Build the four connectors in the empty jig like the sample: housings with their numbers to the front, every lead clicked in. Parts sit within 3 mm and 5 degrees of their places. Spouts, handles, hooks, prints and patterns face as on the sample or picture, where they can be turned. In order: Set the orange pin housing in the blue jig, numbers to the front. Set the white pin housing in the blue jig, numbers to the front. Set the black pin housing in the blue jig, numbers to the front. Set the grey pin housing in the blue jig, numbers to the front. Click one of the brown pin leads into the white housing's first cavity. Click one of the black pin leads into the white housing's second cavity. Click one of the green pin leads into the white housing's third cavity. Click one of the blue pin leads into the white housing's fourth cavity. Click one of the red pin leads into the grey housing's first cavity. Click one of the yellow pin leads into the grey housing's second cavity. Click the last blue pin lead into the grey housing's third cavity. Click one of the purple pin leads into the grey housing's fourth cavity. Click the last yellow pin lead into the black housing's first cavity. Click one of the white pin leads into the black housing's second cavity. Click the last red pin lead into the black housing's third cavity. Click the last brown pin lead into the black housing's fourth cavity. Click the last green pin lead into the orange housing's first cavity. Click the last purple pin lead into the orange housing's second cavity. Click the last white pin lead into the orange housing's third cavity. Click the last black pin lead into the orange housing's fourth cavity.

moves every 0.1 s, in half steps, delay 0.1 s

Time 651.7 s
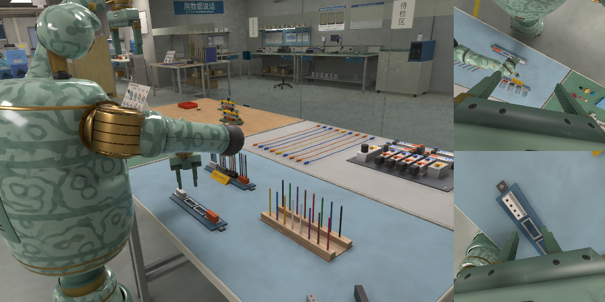C519 R457626525500600501598500519046e497563464 L420506525500600500424500565110e356480546

R569496419498562501500e549514406
R569496419498562501500
R569498419498560501500
R570498416498562499500
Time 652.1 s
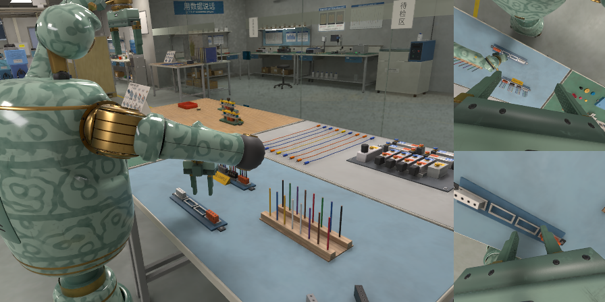C519 R473625507500600501596501472046e509566443 L420506525500600500424500565110e356480546

R569496419498560499500
R569496419500560500500
R569496419500562500500
R569496419498560501500
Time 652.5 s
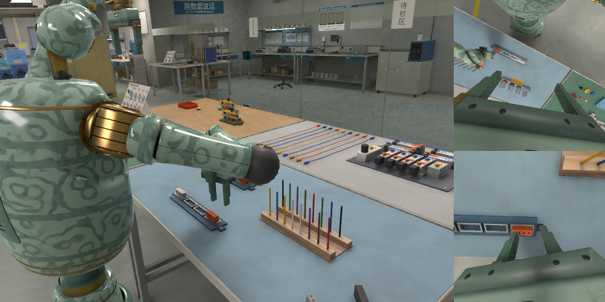C519 R488624489500600501573501431046e514565420 L420506525500600500424500565110e356480546

R569496419498560499500
R570496421499560498500
R570496421500560500500
R569496419498560501500
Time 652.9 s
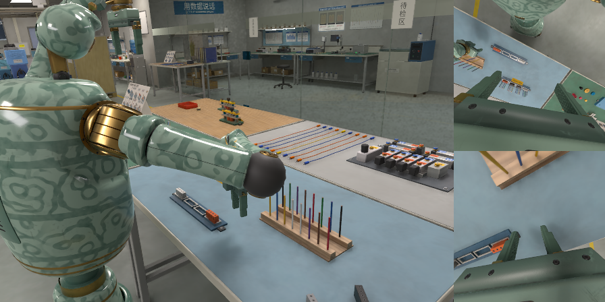C519 R504623471500600500533500406046e513561399 L420506525500600500424500565110e356480546

R569496419498560501500
R570496421500560500500
R570496421499560498500
R568496421499560498500
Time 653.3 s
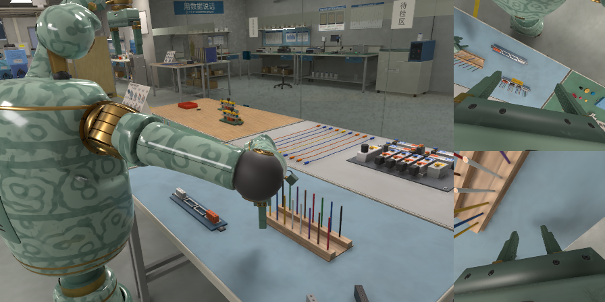C519 R520623453500600500487500401046e509553382 L420506525500600500424500565110e356480546

R568496421500560500500
R569496419500560500500
R568496421499560498500
R568496421498560499500
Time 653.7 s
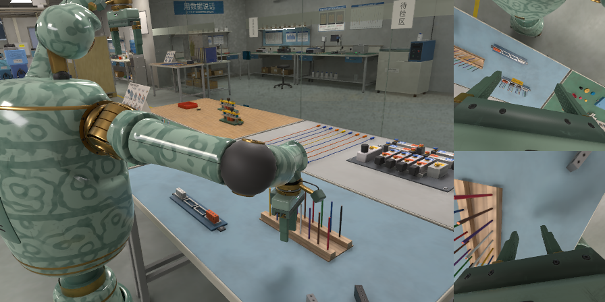C519 R535622435500600501443500418046e504545373 L420506525500600500424500565110e356480546

R569496419498560501500
R569496419500560500500
R570494421499560498500
R568496421499560498500
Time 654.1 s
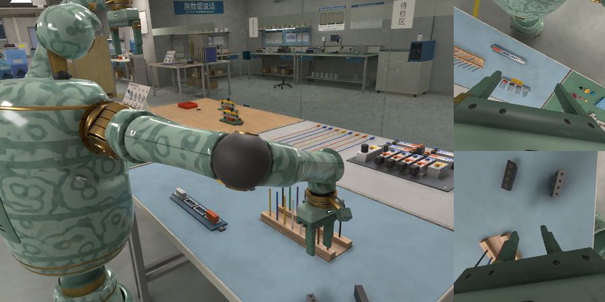C519 R551621417499600500412500453046e502541369 L420506525500600500424500565110e356480546

R566506424499560498500
R562520429498558499500
R539536454498544499500
R517548479499526498500
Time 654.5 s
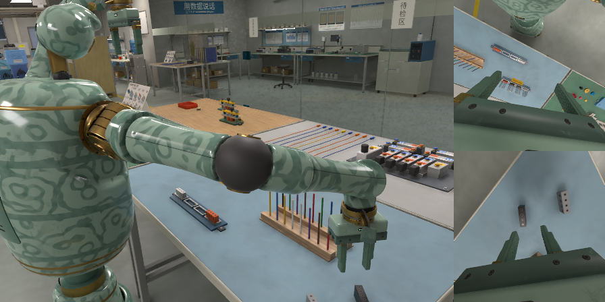C519 R564622402500600501400500492046e503543371 L420506525500600500424500565110e356480546

R505536495499512498500
R500518500
hold
R498502501
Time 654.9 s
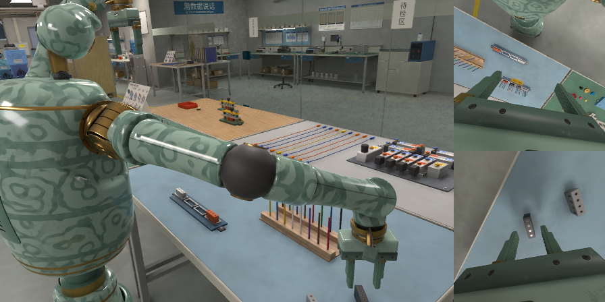C519 R568631398500600500401500511046e505548374 L420506525500600500424500565110e356480546

hold
hold
hold
R501516502500498500500
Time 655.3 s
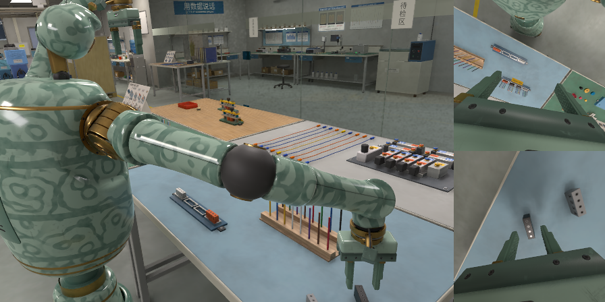C519 R567631398500600500401500511046e505548374 L420506525500600500424500565110e356480546

R501534504
R501540504
R500534500
R498520499
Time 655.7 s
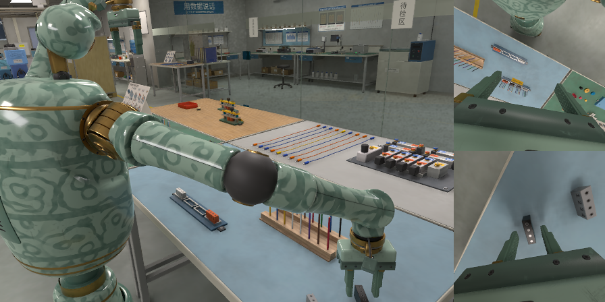C519 R568638398500600500400500510046e505551376 L420506525500600500424500565110e356480546

hold
hold
R501500502500498500460
R500500500500498500460
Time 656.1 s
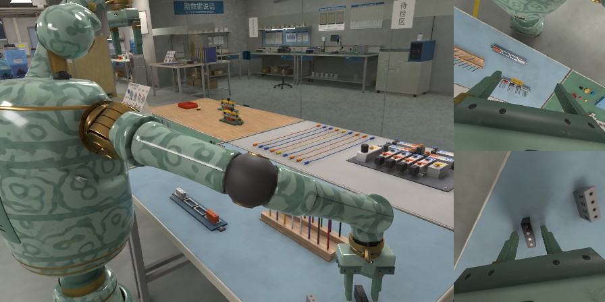C519 R568640398500600500400500510041e506553377 L420506525500600500424500565110e356480546

R500498500500500500475
hold
hold
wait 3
R498480501500496500500
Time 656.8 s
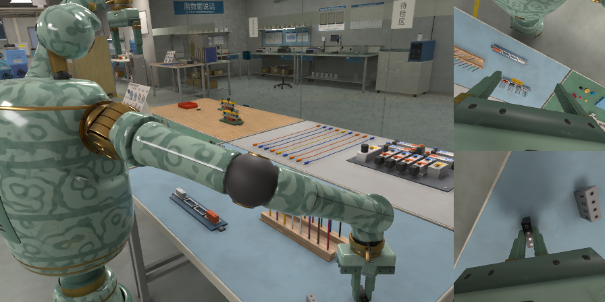C519 R568640398500600500400500509016e506553377 L420506525500600500424500565110e356480546

R495458504500486500500
R481442520500464500500
R463436539501444502500
R445454557501432502500
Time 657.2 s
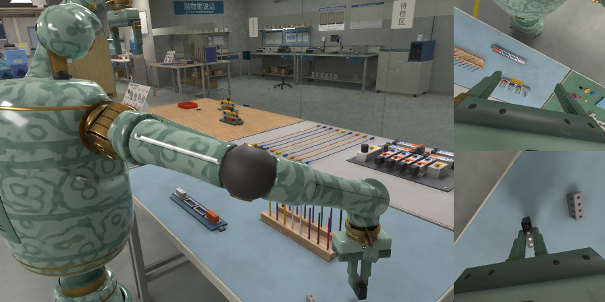C519 R565630401501600500401501489016e504548374 L420506525500600500424500565110e356480546

R432478570501426502500
R427492576501426502500
R428496578501426502500
R428496578501426502500
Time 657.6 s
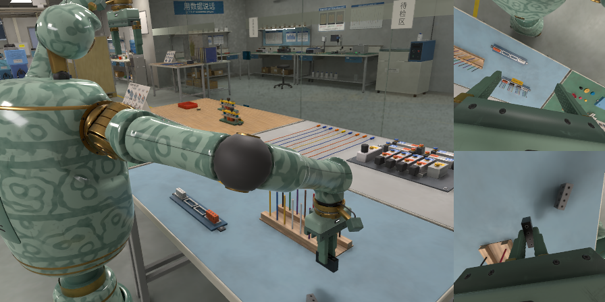C519 R551625417501600500421500438016e502542370 L420506525500600500424500565110e356480546

R426496578501426502500
R428496578501426502500
R426496578501426502500
R426496578501426502500
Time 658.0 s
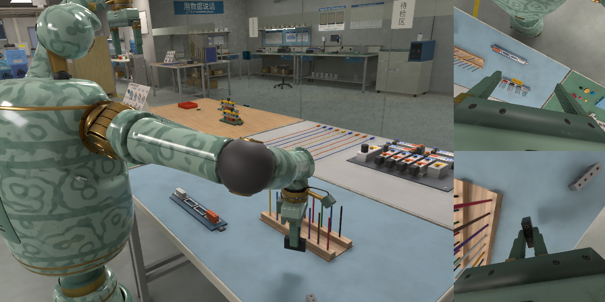C519 R535625434500600500468500405016e504544372 L420506525500600500424500565110e356480546

R430496577500428500500e517530533
R430494577500428500500e520532542
R429494575501428502500e521534552
R426496576501426502500e521536561
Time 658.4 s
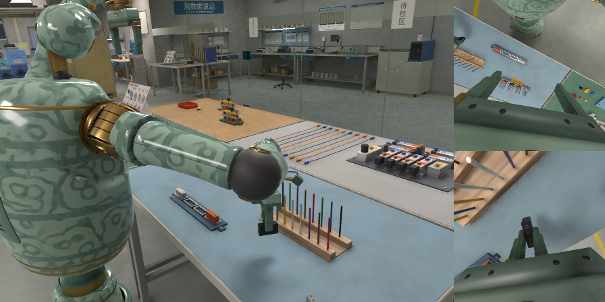C519 R519624451500600499524499403016e508552380 L420506525500600500424500565110e356479546

R428496578501426502500e520534567
R428496578502426501500
R427496576502428499500
R427496576500426500500
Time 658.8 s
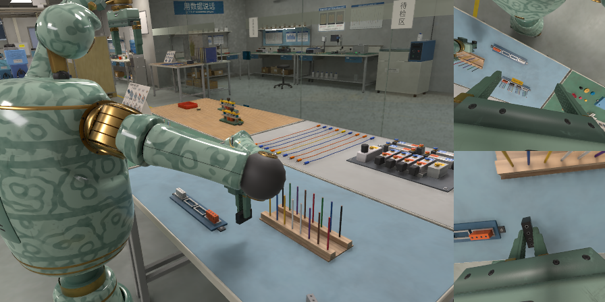C519 R505623467500600500568500427016e512559394 L420506525500600500424500565110e356479546

R429496575500426500500
R428496578501426502500
R428496578501428502500
R427494576500428500500
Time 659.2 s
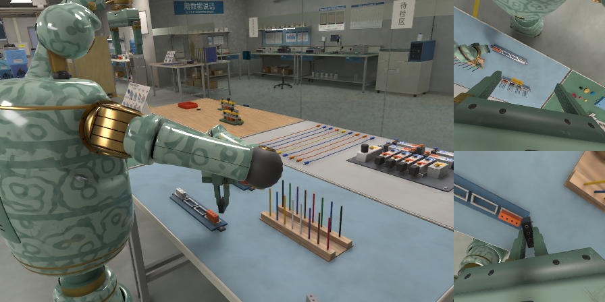C519 R489622484500600500597500476016e514564416 L420506525500600500424500565110e356479546

R429496575502426499500
R433506572502426501500
R439520564501430502500
R458536543500446500500
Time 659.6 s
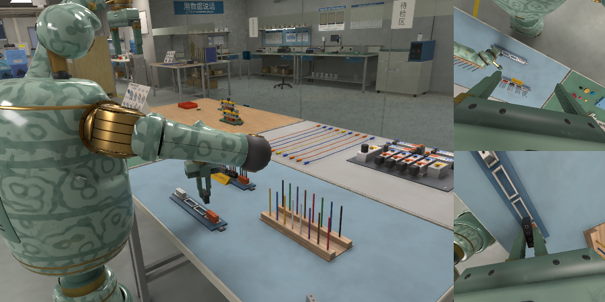C519 R471623503500600500592500539016e511563439 L420506525500600500424500565110e356479546

R480546518502468499500
R495534504502486501500
R500518500
hold
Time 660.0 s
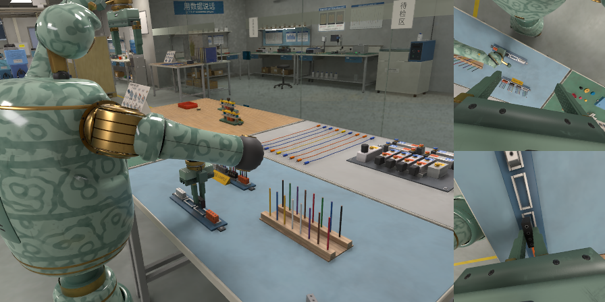C519 R467631507500600500582500558016e507566446 L420506525500600500424500565110e356479546

R499502498500500500500
hold
hold
hold
hold
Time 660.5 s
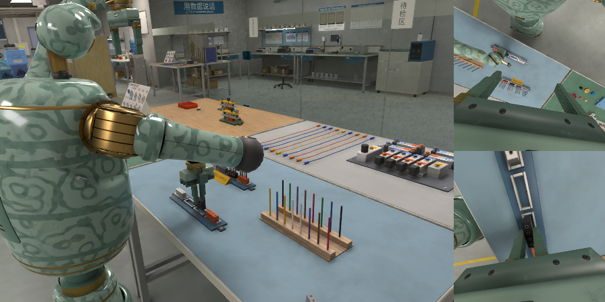C519 R467632507500600500581500558016e507567446 L420506525500600500424500565110e356479546

R502508499
R506518498
R504522499
R501520498
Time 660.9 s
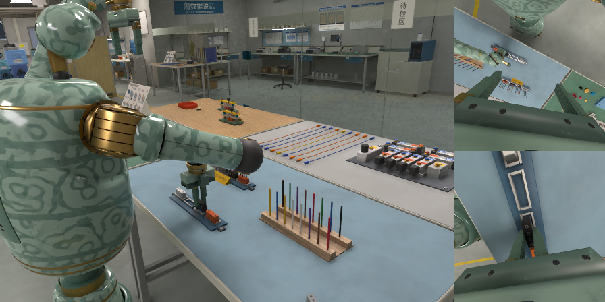C519 R468635507500600500582500558016e507568446 L420506525500600500424500565110e356479546

R499518498
R501520498
R501512498
hold
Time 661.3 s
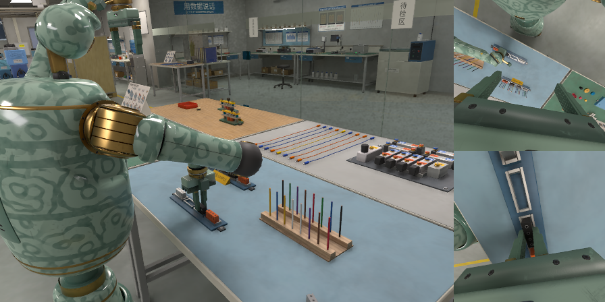C519 R468638507499600501582500558016e506570445 L420506525500600500424500565110e356479546

hold
R501508498499500498518
hold
hold
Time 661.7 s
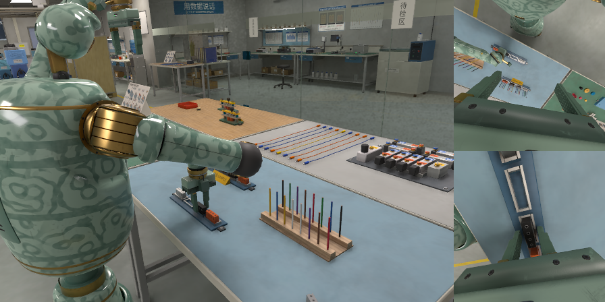C519 R468639506500600500582500558034e506570445 L420506525500600500424500565110e356479546

hold
hold
hold
hold
R499480498500504500512
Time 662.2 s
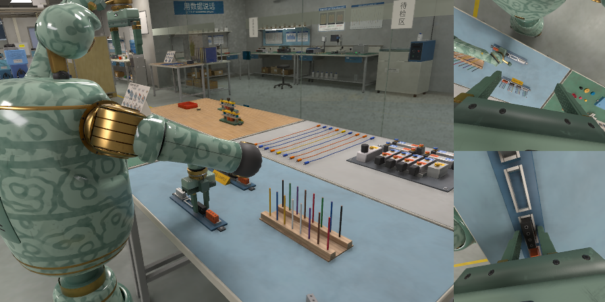C519 R468639507500600500582500558034e506570445 L420506525500600500424500565110e356479546

R501458496500510500500
R513444478500532500500
R527442455500556500500
R542460435500568500500
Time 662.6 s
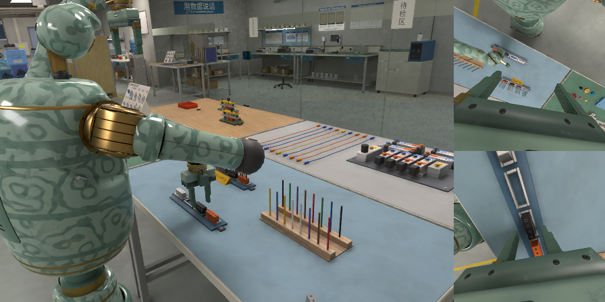C519 R470631504500600500588499548046e508567443 L420506525500600500424500565110e356479546

R552482417498574501500
R554494411499576502500
R554496411500574500500
R554496411498574501500
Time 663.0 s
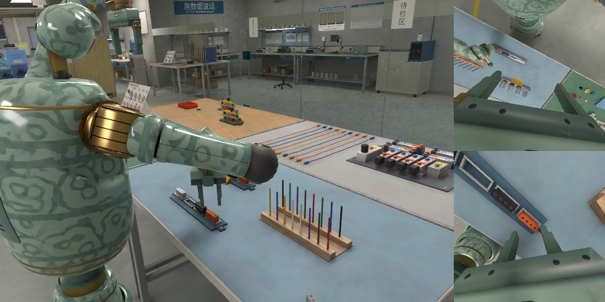C519 R480625488500600501600500494046e513565423 L420506525500600500424500565110e356479546

R553496413498574501500
R555496412500574500500
R555494412500574500500
R554494411498574501500
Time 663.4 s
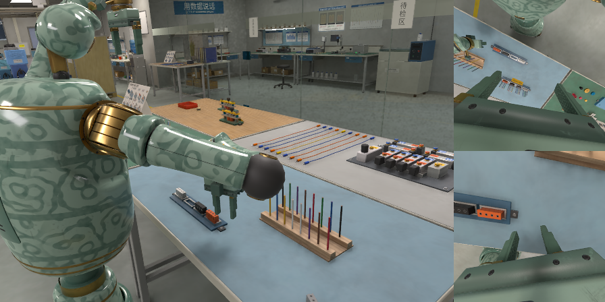C519 R493625468500600501580501440046e512561398 L420506525500600500424500565110e356479546

R553494413498574501500
R555494412498576499500
R554494411498576499500
R553496413500574500500
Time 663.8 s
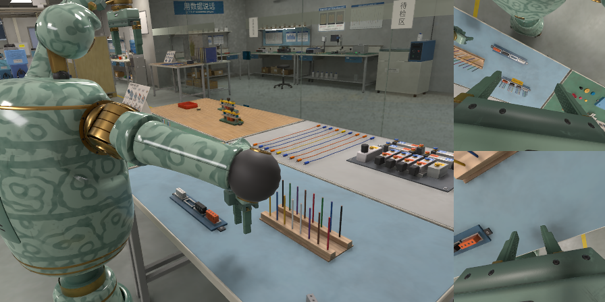C519 R503624451500600500541500409046e506550378 L420506525500600500424500565110e356479546

R555496412500574500500
R554494411500574500500
R554494411500574500500
R554494411498576501500
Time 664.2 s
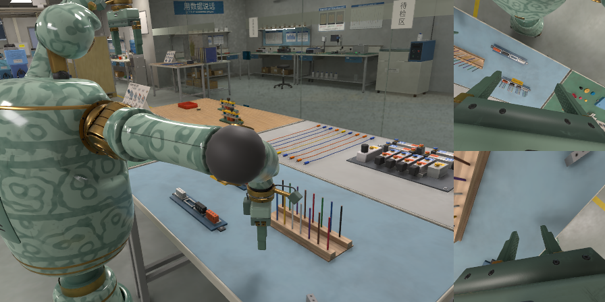C519 R516623431500600500484500401046e499535366 L420506525500600500424500565110e356479546

R555494412498574501500
R555494414499574498500
R555496412499576498500e476486482
R552506415500576500500
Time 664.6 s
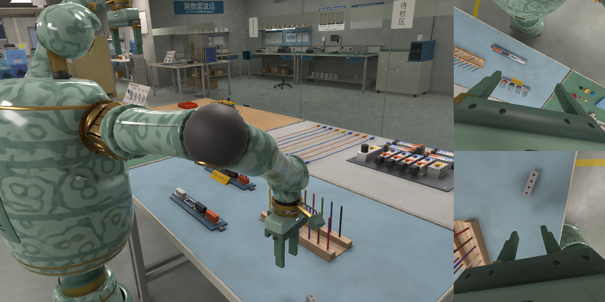C519 R530621409500600500427500431046e492527360 L420506525500600500424500565110e356479546

R546520425500570500500
R530536450498552499500
R513546478498532499500
R502534493500516500500
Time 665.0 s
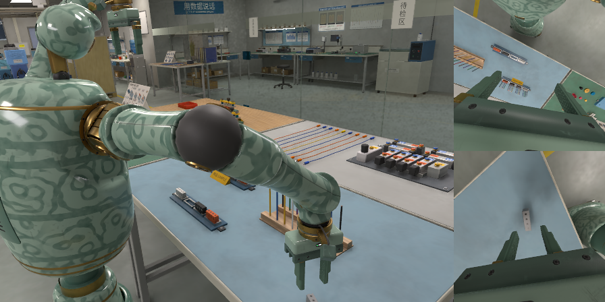C519 R539626393500600500403500476046e491528359 L420506525500600500424500565110e356480546

R500516500500504500500
R498506501
hold
hold
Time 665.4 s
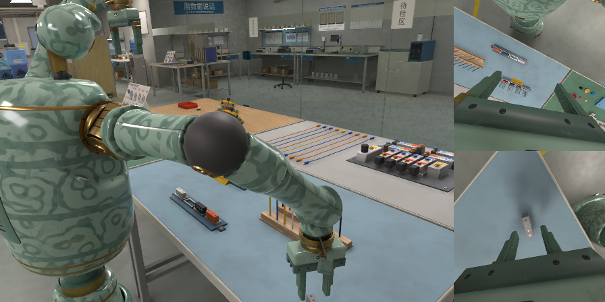C519 R540631392500600500401500483046e493530360 L420506525500600500424500565110e356480546

hold
hold
R502518501500498500500
R504536501
R504540501
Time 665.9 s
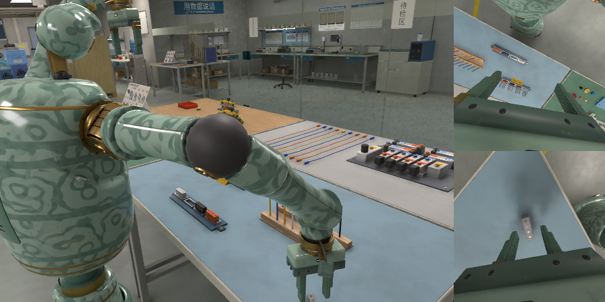C519 R540634393500600500402500482046e494531361 L420506525500600500424500565110e356480546

R502534499
R499520498
hold
R498498501
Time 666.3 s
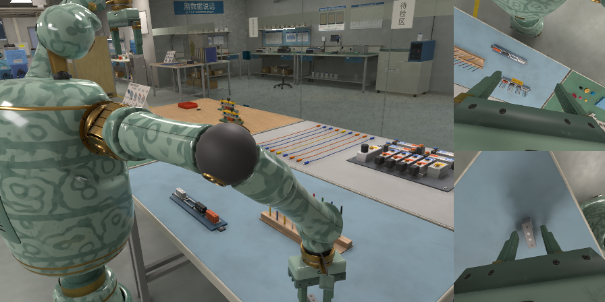C519 R541640393500600500402500482046e496535363 L420506525500600500424500565110e356480546

R498498501500500500460
R500498500500500500460
R500500500500500500460
hold
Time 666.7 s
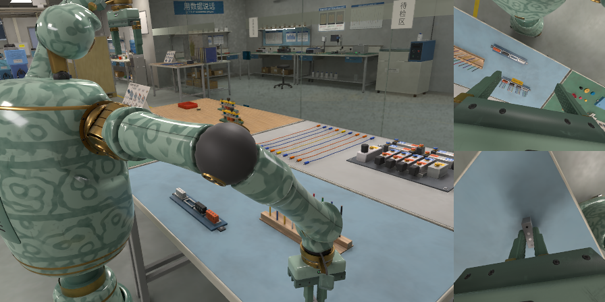C519 R541640393500600500402500482016e496535363 L420506525500600500424500565110e356480546

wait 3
R498478501500494500500
R495456505500486500500
R484440525500466500500
R470436548500446500500
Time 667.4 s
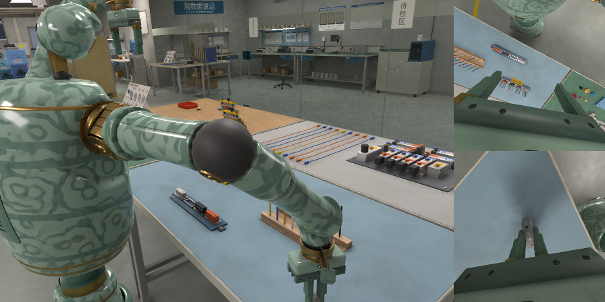C519 R540635393500600500403500477016e495533362 L420506525500600500424500565110e356480546

R455456570500436500500
R444482584500434500500
R440494591501432502500e516522512
R440496591501432502500e521534517
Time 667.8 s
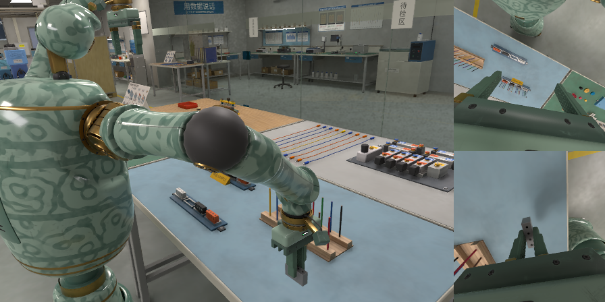C519 R531626408501600500423500436016e493529361 L420506525500600500424500565110e356480546

R442496591502432499500
R440496591502432499500
R440496591501432502500
R442496591501432502500
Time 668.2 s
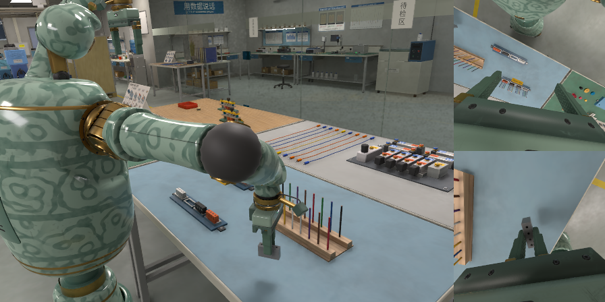C519 R518625428501600500466500406016e499537366 L420506525500600500424500565110e356479546

R442496591500434500500
R441496589500434500500
R440496591502432499500
R440496591502432499500
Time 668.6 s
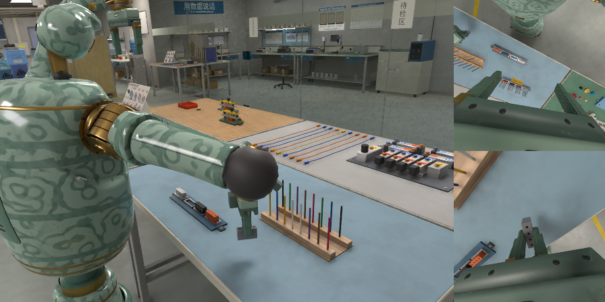C519 R506624446500600500512499401016e507551378 L420506525500600500424500565110e356479546

R442496591500434500500e527548598
R442496591501434502500e523536606
R440494591501432502500
R441494589502432499500
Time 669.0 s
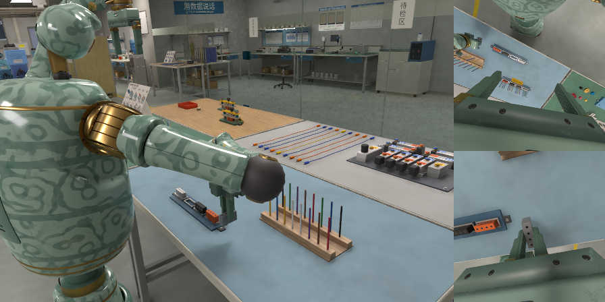C519 R491624469500600500565500424016e513562399 L420506525500600500424500565110e356480546

R441496589502432499500
R439496589500432500500
R440496591500432500500
R442496591502434501500
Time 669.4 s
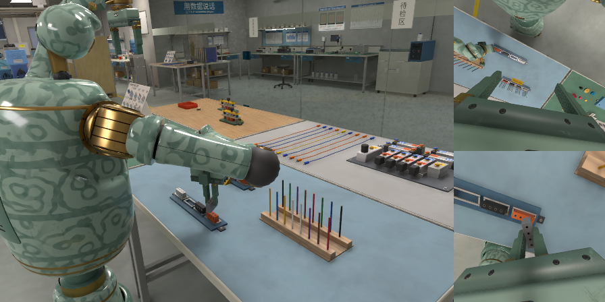C519 R478623489500600499595499468016e513566426 L420506525500600500424500565110e356480546

R442496591502434501500
R441496589502432499500
R443504586502432499500
R447516579501434502500
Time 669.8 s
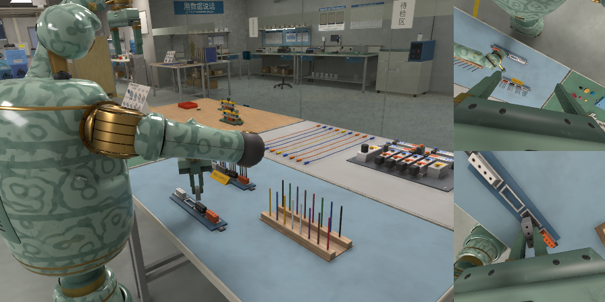C519 R465622509501600500598500520016e506563450 L420506525500600500424500565110e356480546

R465534553501450502500
R484546525502468501500
R496538507502484501500
R501520498
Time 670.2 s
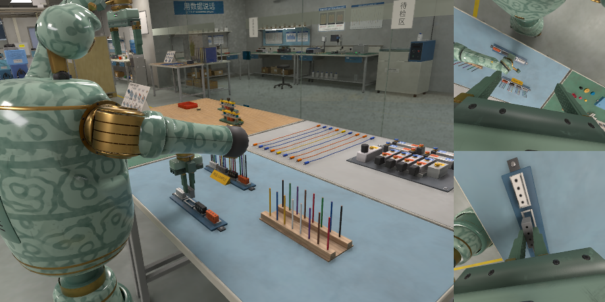C519 R457629522500600500583500557016e498564463 L420506525500600500424500565110e356480546

R501508498
hold
hold
hold
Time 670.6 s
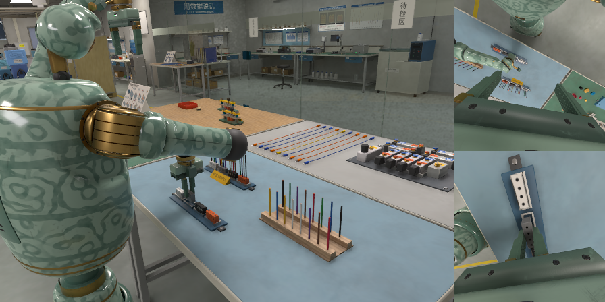C519 R457632522500600500582500558016e498566462 L420506525500600500424500565110e356480546

hold
R500510500
R501520502
R501522502
R500518500
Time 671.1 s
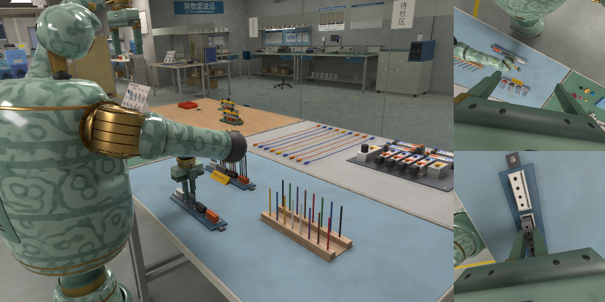C519 R457635522500600500582500558016e497567463 L420506525500600500424500565110e356480546

R499518498
R499516498
hold
R499508498
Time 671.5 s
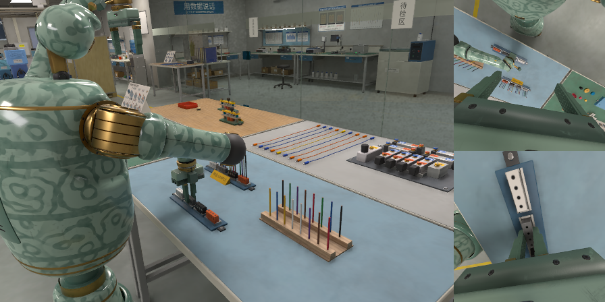C519 R457638522500600500582500558016e496569462 L420506525500600500424500565110e356480546

hold
R499508498500500500500
hold
R499508498500500500518
hold
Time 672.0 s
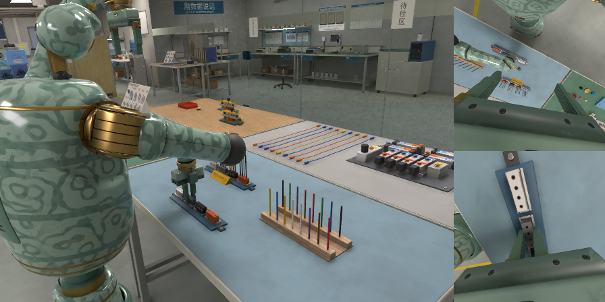C519 R457638522500600500582500558016e496569462 L420506525500600500424500565110e356480546

R500506500
hold
hold
hold
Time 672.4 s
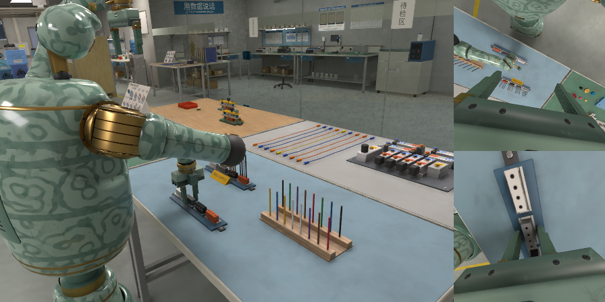C519 R457639522500600500582500558034e496569462 L420506525500600500424500565110e356480546

hold
R500480500500502500500
R504458499500510500500
R521442492500530500500e519480486
